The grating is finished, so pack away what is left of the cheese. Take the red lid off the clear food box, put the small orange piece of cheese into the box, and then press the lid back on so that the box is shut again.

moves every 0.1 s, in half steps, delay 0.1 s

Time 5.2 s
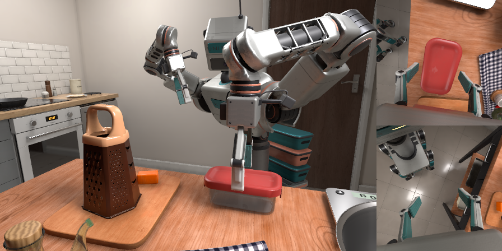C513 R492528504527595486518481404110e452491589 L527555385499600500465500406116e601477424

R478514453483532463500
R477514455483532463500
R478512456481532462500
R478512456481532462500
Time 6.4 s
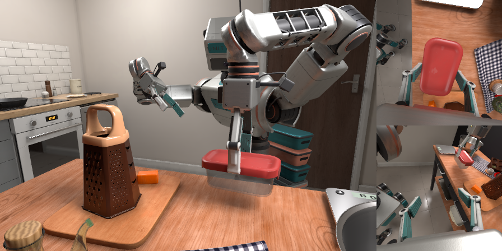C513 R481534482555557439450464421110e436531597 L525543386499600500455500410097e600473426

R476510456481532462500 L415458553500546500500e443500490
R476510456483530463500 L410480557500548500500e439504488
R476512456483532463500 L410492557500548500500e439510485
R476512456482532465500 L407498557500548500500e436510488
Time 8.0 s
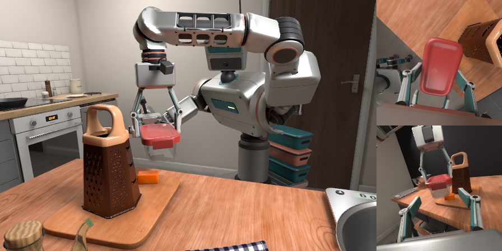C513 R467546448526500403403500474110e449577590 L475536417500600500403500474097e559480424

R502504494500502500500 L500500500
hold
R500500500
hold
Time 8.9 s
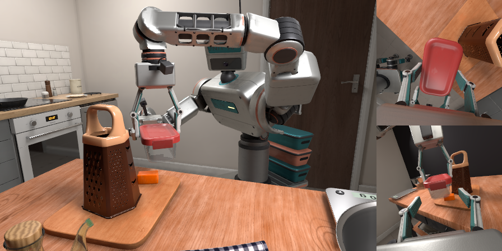C513 R468547444525500403403500475110e451577586 L475536418500600500403500474097e559480424

R528500399
R529500393
R526500398
R523500411
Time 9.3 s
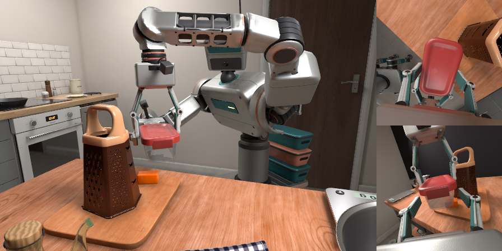C513 R473547427526500403403500474110e459572569 L475536418500600500403500474097e559480424

R518500431
R512498451
R506500471
R501500487
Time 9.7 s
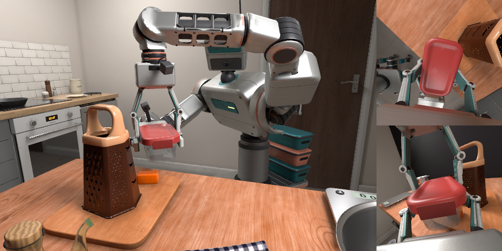C513 R476546417526500403403500474110e465569561 L475536417500600500403500474097e559480424

hold
R498500499500500500460
R500500500500500500460
R500500500500500500460
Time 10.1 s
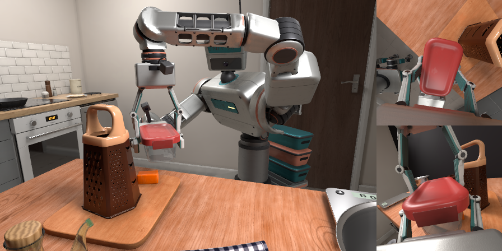C513 R476547415526500403403500474106e466568559 L475536417500600500403500474097e559480424

R500500500500500500471
hold
hold
hold
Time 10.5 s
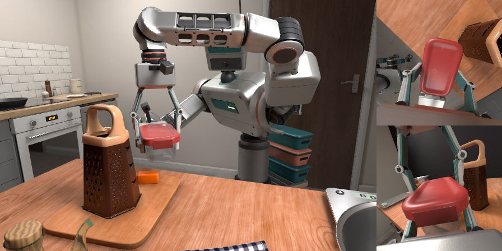C513 R476546415525500403403500475077e466568559 L475536417500600500403500474097e559480424

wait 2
L500496500
L500490500
L500484500
L500478500e500500500
Re495496504 L498474499e498502499
L498470499e497502501
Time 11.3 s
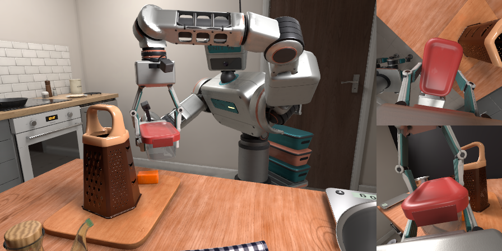C513 R476545415525499403403500475077e466568559 L475535417500600500403500474097e559480424

L498466499
L498460499
L501466503
L502470501
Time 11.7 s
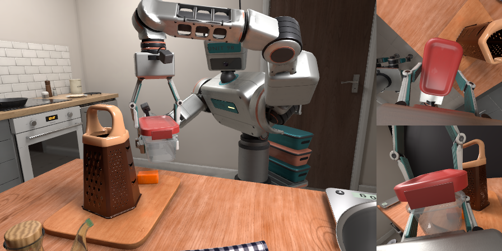C513 R476547415526500403403500474077e466567560 L475529417500600500403500474097e558479424

L500480500
L500488500500500500500
hold
hold
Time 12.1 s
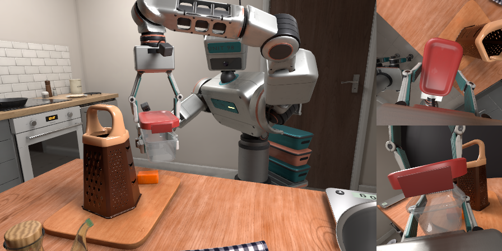C513 R476547415526500403403500474077e466567560 L475526417500600500403500474097e558478426

hold
L512502481500496500500
L526500459500488500500
L543500428500478500500
L557500406500468500500
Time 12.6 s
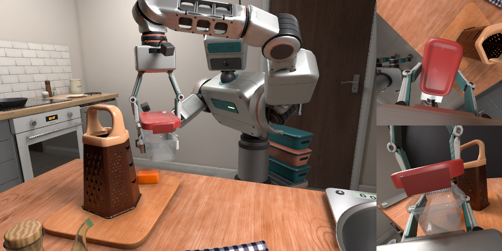C513 R476547415526500403403500474077e465567560 L477526415500600500404500472097e559478426

L564500394500460500500e545516474
L566500391500456500500e540518473
L567502393500454500500
L563506396498452499500
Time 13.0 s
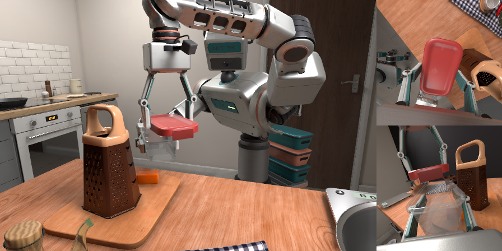C513 R476546415526500403403500474077e465567560 L486526399499600501411499454097e566480422

L561520404498452499500
L555536409498452499500
L551558416499452497500
L545576424501452498500
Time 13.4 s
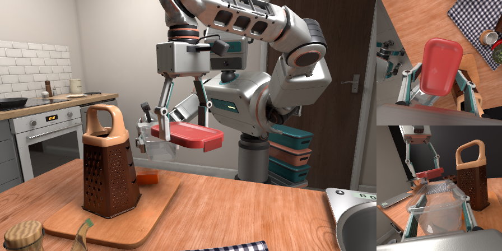C513 R476547415526500403403500474077e466567560 L497530381499600500429499429097e572484417

L539594435500454500500e533558459
L535608444500454500500e540566459
L530620453500456500500e537570460
L523624463500460500500
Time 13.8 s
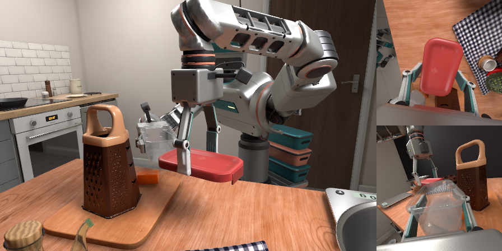C513 R476547415526500403403500474077e466567560 L503542371500600500448500415097e575491412

L516618475500472500500
L510604485499484502500
L503576495
L501550498
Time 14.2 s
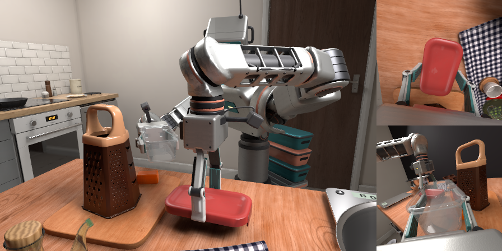C513 R476547415526500403403500474077e466567560 L506564366500600501465500406097e580502406

L500526500
L500514500500500500515
L500508500
hold
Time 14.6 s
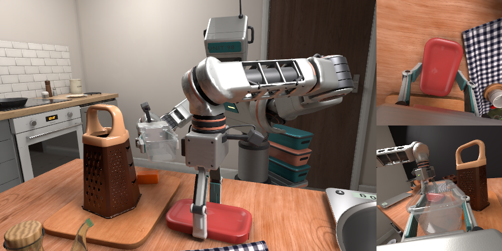C513 R476546415526500403403500474077e466567560 L506568366499600500465500406097e581504406

hold
hold
hold
L500474500
L499446502500502500500
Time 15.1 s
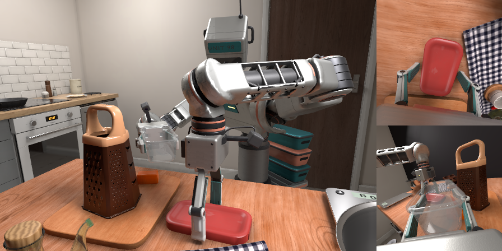C513 R476547415526500403403500474077e466567560 L506569366499600500465500406112e581504406

L495406508500510500500e488458519
L490382520500522500500e482448524
L483370532498534499500e474438531
L475368543498542499500e465430537
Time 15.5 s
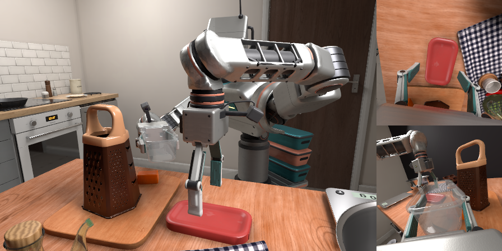C513 R476547415526500403403500474077e466567560 L505554368499600500459500409112e579499408

L469372554498546499500e461432539
L464382560500550500500
L458404570501550498500
L451426582501552498500
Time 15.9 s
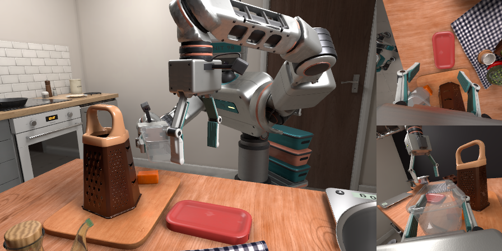C513 R476546415526500403403500474077e466567560 L500534376499600500436499423112e574488414

L442450596501550498500
L437470604500550500500
L432484611500550500500
L429496616500550500500e464488520
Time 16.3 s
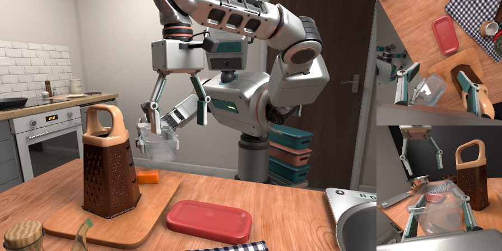C513 R476547415526500403403500474077e466567560 L490526394500600500415500447112e567480421

L426504621502548501500
L427514620502544501500
L441536598502532501500
L459558569502522501500
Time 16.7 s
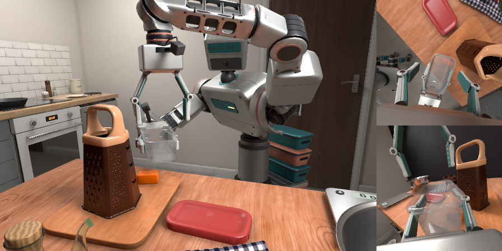C513 R476547415526500403403500474077e465567560 L479527411500600500405500468112e562479424

L478562538502510501500
L490550515
L497530505
hold
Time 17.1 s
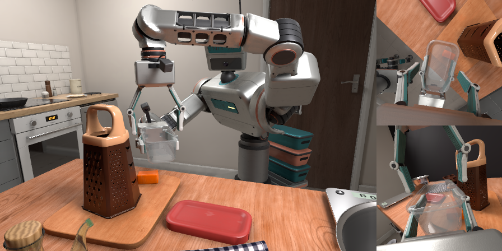C513 R476547415526500403403500474077e465567560 L475536417500600500403500474112e559481423

hold
hold
hold
L500500500500500500473
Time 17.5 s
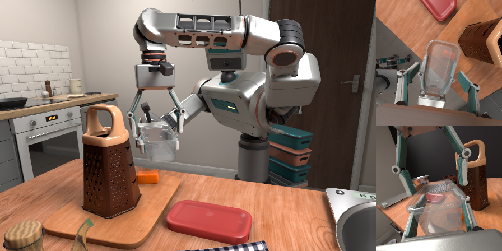C513 R476547415526500403403500474077e465567560 L475537417500600500403500474112e559482422

hold
hold
hold
hold
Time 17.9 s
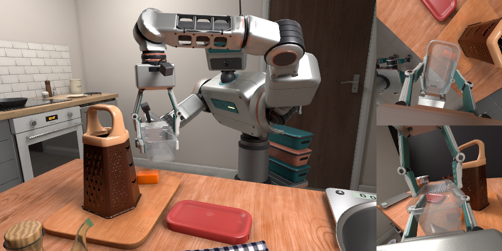C513 R476547415525500403403500475077e465567560 L475537417500600500403500474089e559482422

hold
L500500500500500500493
L500500500500500500504
hold
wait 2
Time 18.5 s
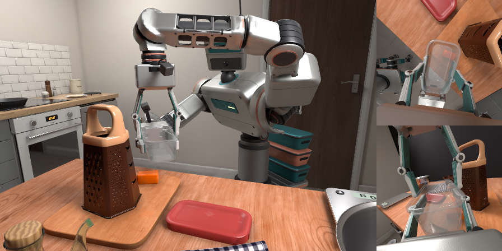C513 R476547415526500403403500474077e465567560 L475537417500600500403500474089e559482422

hold
hold
R500498500500500500537
hold
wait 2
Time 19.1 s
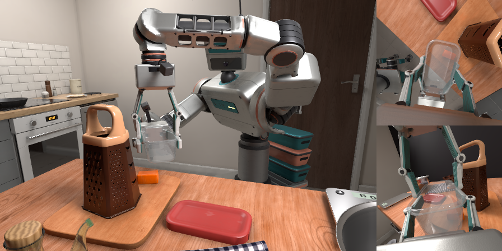C513 R476546415526500403403500474108e465567560 L475537417500600500403500474089e559482422

R499502502
hold
R497502512
R492500531
R484500559 L507500497
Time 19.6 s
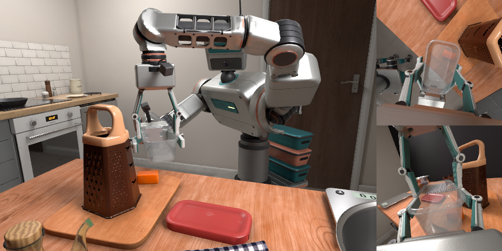C513 R476546415526500403403500474115e465567560 L475537417500600500403500474089e559482422

R477500582 L520502491e520508487
R474500597 L541504481
R474500604 L564506469500496500500
R473502606 L579506460500488500500
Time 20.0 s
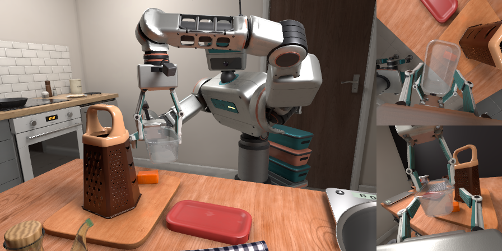C513 R472546426525500403403500475115e457570571 L478537416500600500403500474089e562483421

R474502604 L590508458500474500500
R477500589 L592508456500462500500
R484500570 L588508458500456500500
R490498546 L581508461501454498500e574526480
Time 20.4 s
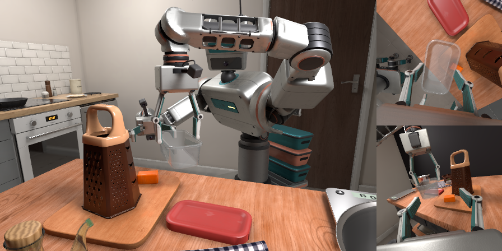C513 R468547444525500403403500475115e449575588 L493539409499600500408499460089e579486415

R494500525 L577508464501454498500e566528482
L572508465501452498500e562528485
L572506465501452498500e558528487
L571504467501454498500
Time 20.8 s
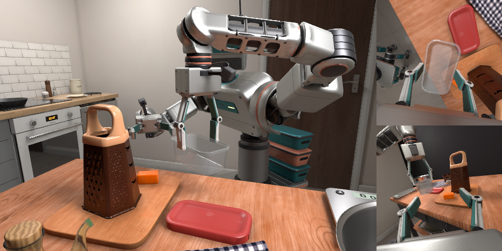C513 R467547449525500403403500475115e448575591 L504540403499600500420499440089e587490413

L571506467499454497500
L572510465499454497500
L575514464498452499500
L573526466500454500500
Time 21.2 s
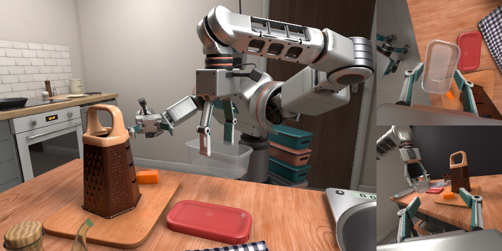C513 R467547449526500403403500474115e448575591 L516541397499600500438500421089e597495411

L570548468501454498500
L555564473501464498500
L535572482499476497500
L517564492
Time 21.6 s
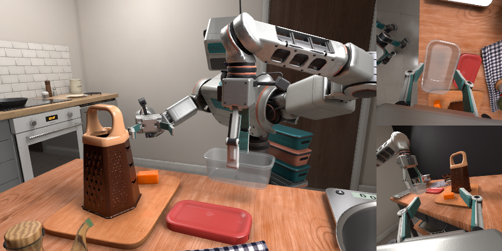C513 R467547449526500403403500474115e448575591 L527547392499600500460500408089e607504409

L507548497
L502532501
L500516500
L500508500502500501517
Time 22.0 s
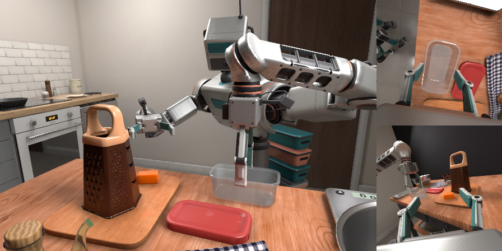C513 R467547449526500403403500474115e448575591 L529556391500600500465500406089e610510407

hold
hold
L500500500500500500500
hold
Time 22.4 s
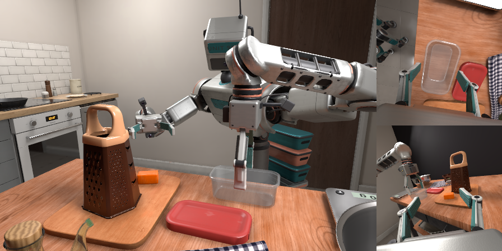C513 R467547449526500403403500474115e448575591 L529557391500600500465500406106e610511407

hold
hold
L498480499
L492458502500498500460
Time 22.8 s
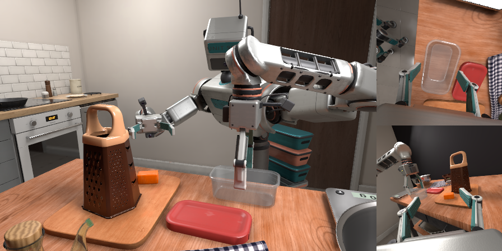C513 R467547449525500403403500475115e448575591 L529557391500600500465500406106e610511407

L468440510501494506460e473462505
L437440522504488509460
L406458529505482515500
L386476535504476519467
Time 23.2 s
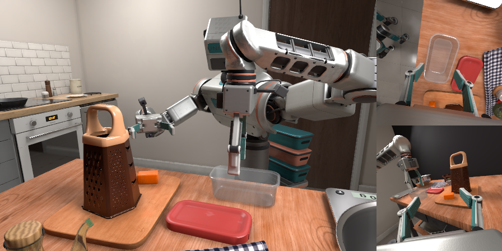C513 R467547449525500403403500475115e448575591 L521548393496600501470500405066e604504408

L376490540505472522500
L370494541505470527500
L368498540506468528500
L368498540504468528500
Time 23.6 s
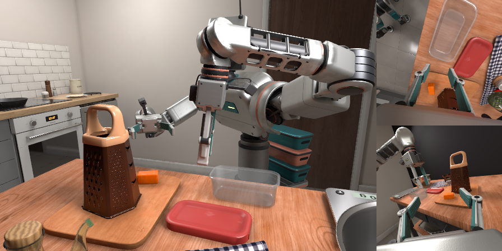C513 R467547449525500403403500475115e448575591 L504546399486599502483499401056e596500408

L374498539503470525500
L379496538501474524500
L400496531502482520500e445496501
L421498524502486515500
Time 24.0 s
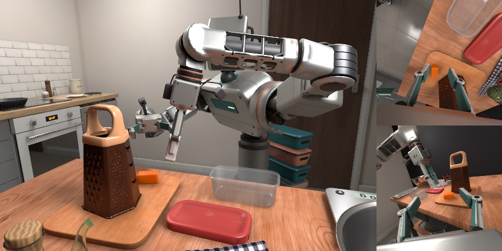C513 R467547449525500403403500475115e448575591 L482546406472596500501500400056e583497409

L451500514501492510500
hold
hold
hold
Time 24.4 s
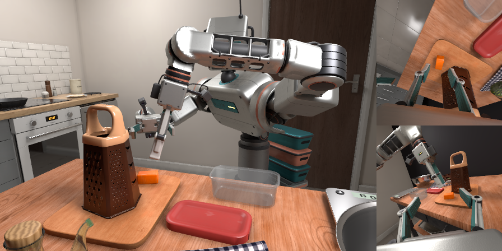C513 R467547449525500403403500475115e448575591 L475546408469595499504500400056e579497409

hold
L492522497
L485546498500500500490
L476574497
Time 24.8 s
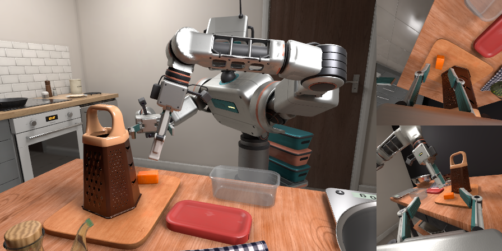C513 R467546449525500403403500475115e448575591 L475547408468595499504500400056e579498408

L473586497
L477572500
L483552501
L490528501
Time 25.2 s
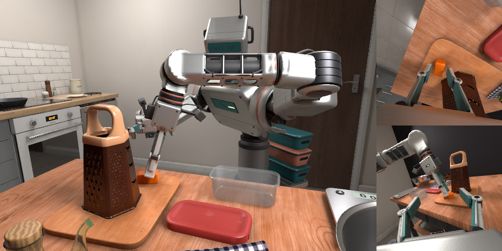C513 R467547449525500403403500475115e448575591 L471560407469595499504500400046e576501407

L496514500
hold
L498504499
hold
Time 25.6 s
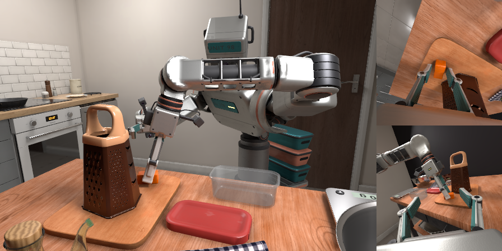C513 R467546449525500403403500475115e448575591 L470562407468595499504500400046e575502407

L500500500500500500481
hold
hold
hold
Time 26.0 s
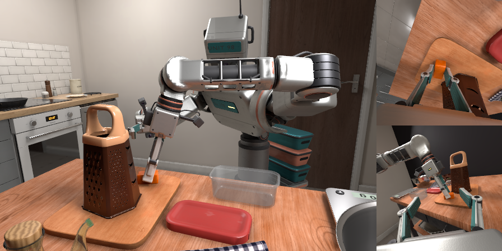C513 R467547449525500403403500475115e448575591 L470562407468595499504500400030e575502407

L504488500
L512464500e509496501
L529436499500502500496
L548412495500508500500
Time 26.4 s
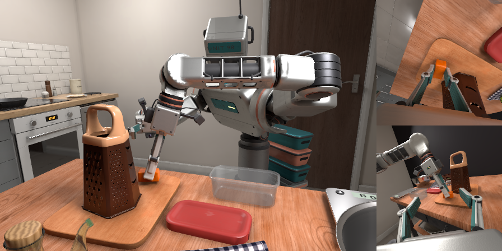C513 R467547449526500403403500474115e448576591 L472558407468595499504500400030e577502407

L577412487500516500500
L605432476500522500500
L626460468500526500500
L636484460501530498500
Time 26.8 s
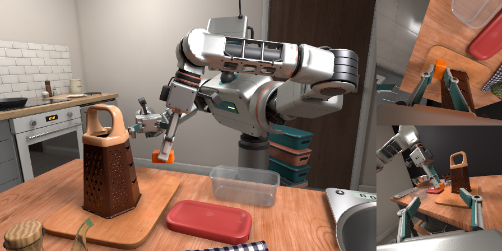C513 R467546449526500403403500474115e448575591 L484546405467594501496500400029e585500407

L642496459499532497500
L643500457499532497500
L642502459499530497500
L637504459500528496500
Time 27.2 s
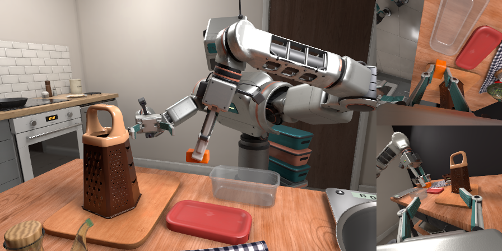C513 R467546449526500403403500474115e448576591 L506545398467594506479499402029e604510406

L624504465500522496500
L602504470500518496500
L572502479
L541502488499506497500
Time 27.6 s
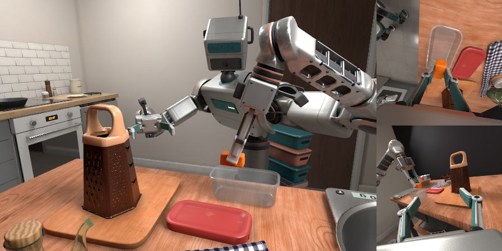C513 R467547449526500403403500474115e448576591 L527545392469594511466500406029e616528406

hold
hold
hold
hold
L500518500
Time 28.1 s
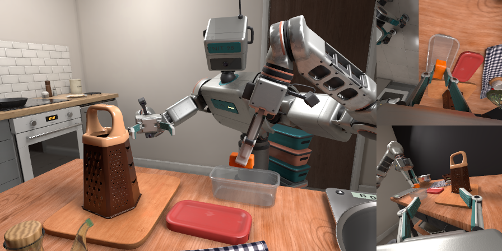C513 R467547449526500403403500474115e448576591 L529545391470595511465500406029e616529406

L500538500
L500564500
L500580500e515558502
L500582500
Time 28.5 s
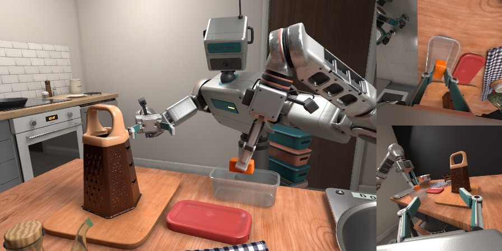C513 R467547449526500403403500474115e448576591 L529552391470595511465500406029e617536406

L500572500
L500554500
L500536500
L500520500
